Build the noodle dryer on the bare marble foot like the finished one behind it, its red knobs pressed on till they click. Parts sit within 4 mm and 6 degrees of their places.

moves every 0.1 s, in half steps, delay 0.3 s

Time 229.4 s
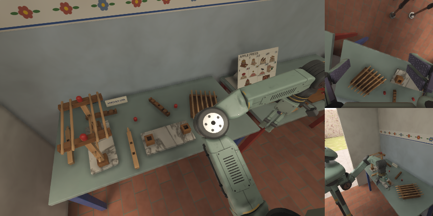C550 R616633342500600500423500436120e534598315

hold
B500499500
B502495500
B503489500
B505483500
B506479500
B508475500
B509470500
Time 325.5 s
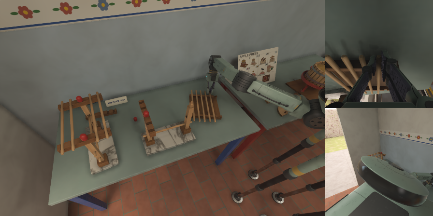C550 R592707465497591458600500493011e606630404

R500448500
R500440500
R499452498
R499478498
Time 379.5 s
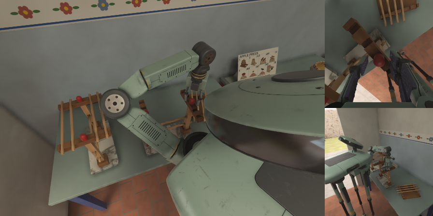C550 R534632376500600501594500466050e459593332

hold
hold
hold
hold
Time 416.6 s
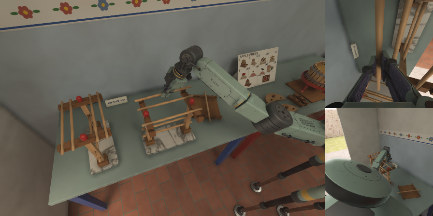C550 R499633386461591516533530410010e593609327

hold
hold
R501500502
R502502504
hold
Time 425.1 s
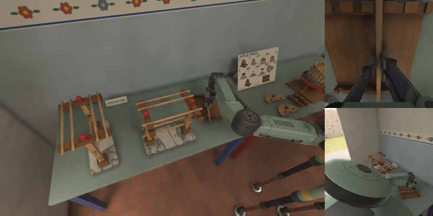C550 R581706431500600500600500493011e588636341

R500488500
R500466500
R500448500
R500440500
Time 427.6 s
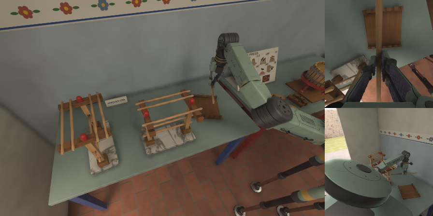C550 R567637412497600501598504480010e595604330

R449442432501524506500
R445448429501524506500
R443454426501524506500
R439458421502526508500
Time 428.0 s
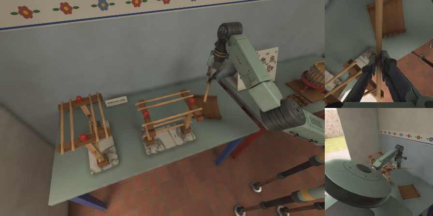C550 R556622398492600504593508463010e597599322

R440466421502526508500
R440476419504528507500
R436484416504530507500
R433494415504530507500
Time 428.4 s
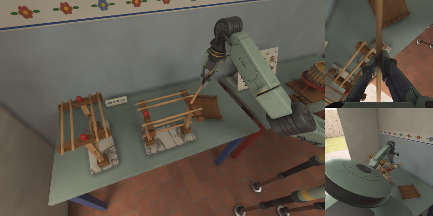C550 R544614384489599507585513449010e598597317

R437506418505530509500
R439520421506532508500
R438534420506536508500
R445552429508538507500
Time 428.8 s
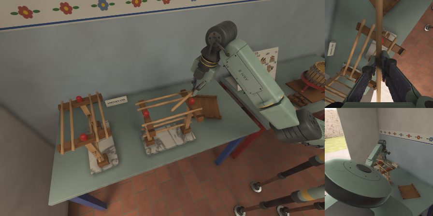C550 R529611364486598514569520430010e599599310

R456570442508538507500
R466578457507536505500
R478576471506530503500
R488554486504520503500
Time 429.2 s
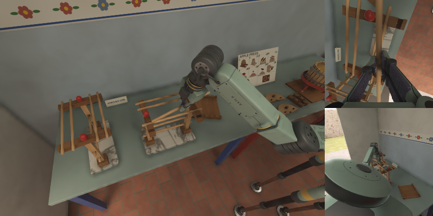C550 R517622348487596524546527415010e597607303

R496526493503510501500
hold
hold
hold
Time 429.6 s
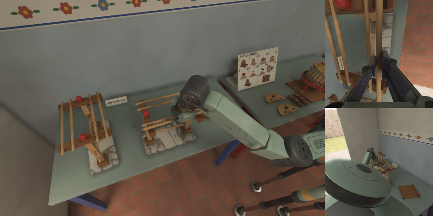C550 R513634344489595529532531410010e596614298

R500502500
R500506500
R500510500
R501512502
R500512500
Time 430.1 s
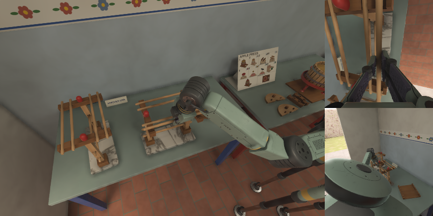C550 R513634344490595529531531410010e596615298

R500510500
R500510500
R500512500
R500512500
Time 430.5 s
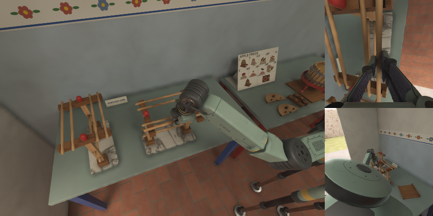C550 R513637344490595529532531410010e596617297

R500510500
R500510500
R500512500
R500508500
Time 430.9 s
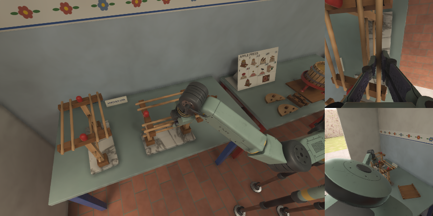C550 R513639344490595529531531410010e596618296

hold
hold
R500502500500500500516
hold
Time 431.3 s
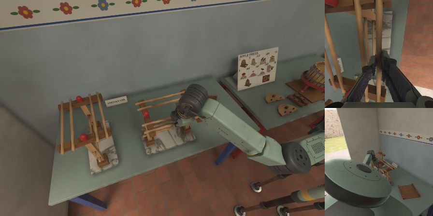C550 R513641344490595529531531410010e596619295

hold
hold
hold
hold
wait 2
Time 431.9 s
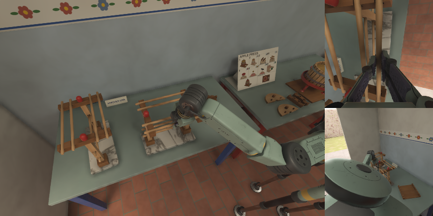C550 R513641344490595529531531410012e596619295

hold
hold
R500486500
R501460497
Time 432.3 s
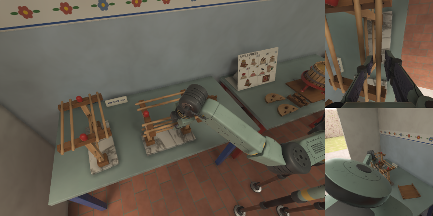C550 R513641344490595529531531410027e596619295

R506436486500500500533
R512426471
R520430451
R526436430
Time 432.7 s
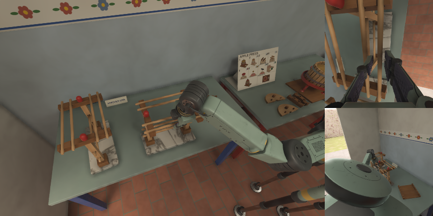C550 R514633343490595529531531410027e596615297

R528446424
R524460438
R515474463
R506490486
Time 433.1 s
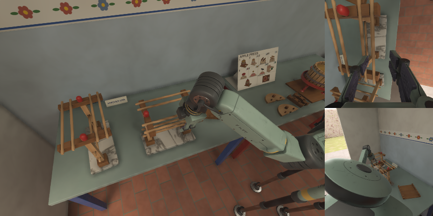C550 R519620330489595529532531410057e601607293

hold
hold
R500500500
hold
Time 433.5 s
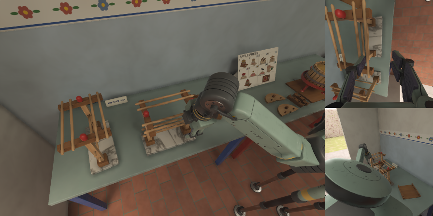C550 R521616325490595529531531410060e602606292

hold
hold
hold
hold
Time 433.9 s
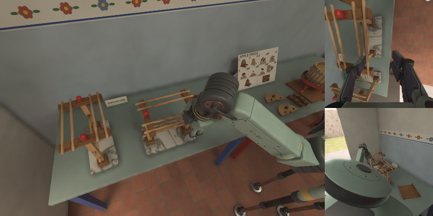C550 R521616325490595529532531410060e602605292

hold
hold
hold
hold
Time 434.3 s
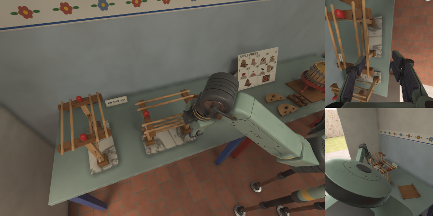C550 R521616325490595529532531410060e602605292

done
